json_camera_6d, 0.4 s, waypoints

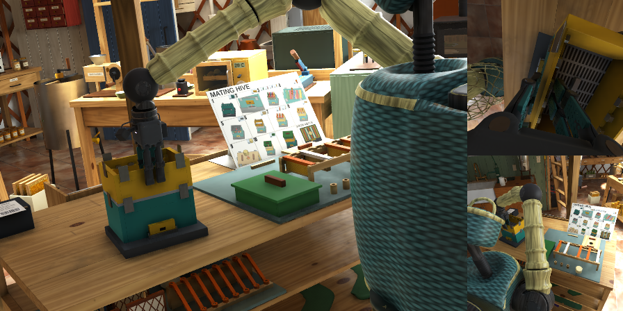R -207 49 1582, 8 95 31, -44 -24 86, 26. Base. Camera 654, -10 -95 -28
{"arm": {"position": [-0.207, 0.049, 1.582], "rotation": [-0.894, 0.207, -0.398, -0.441, -0.243, 0.864], "gripper": 0.026}, "base": [0.000, 0.000, 0.000]}

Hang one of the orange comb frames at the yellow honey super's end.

{"arm": {"position": [-0.209, 0.004, 1.570], "rotation": [-0.895, 0.207, -0.396, -0.439, -0.246, 0.864], "gripper": 0.026}, "base": [0.000, 0.000, 0.000]}
